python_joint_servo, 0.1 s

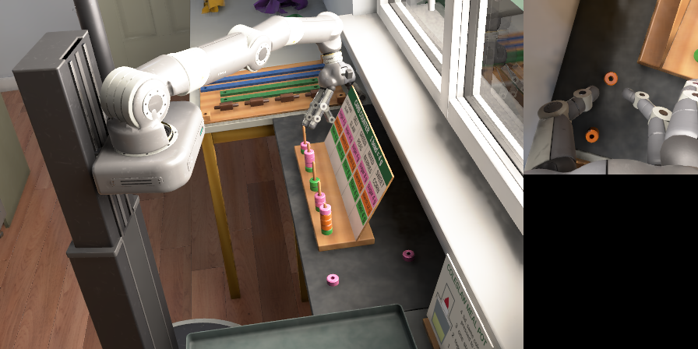R joints -58 91 8 20 -60 102 -172, 502 558 47, 17 -37 -91, -90 -43 0, 40, tips 0 -33 176, 30 122 159, 0 31 178, -30 124 157. Torso joints 878. Camera 531 -1227 1083, -14 81 -56, 99 10 -11
arm.servo_j([-1.007, 1.584, 0.141, 0.344, -1.042, 1.780, -3.006])
arm.gripper.move(0.040)
arm.move_thumb(0.000, -0.033, 0.176)
arm.move_index(0.030, 0.122, 0.159)
arm.move_middle(0.000, 0.031, 0.178)
arm.move_ring(-0.030, 0.124, 0.157)
torso.move(0.878)

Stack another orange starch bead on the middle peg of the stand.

arm.servo_j([-0.997, 1.576, 0.146, 0.376, -1.036, 1.749, -2.987])
arm.move_index(0.030, 0.125, 0.156)
arm.move_middle(0.000, 0.030, 0.178)
arm.move_ring(-0.030, 0.125, 0.158)
